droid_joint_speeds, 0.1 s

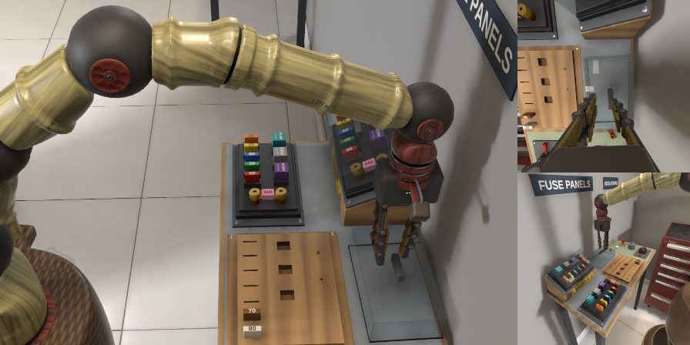R joints -10 22 22 67 0 69 -89, 694 119 96, -1 -1 -100, 99 16 -1, 30. Torso joints 86. Camera 548 -599 906, -8 73 -68, 99 10 0

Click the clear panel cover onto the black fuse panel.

[0.02, 0.12, -0.02, -0.10, 0.00, 0.01, -0.02, 0.78, 0.000]
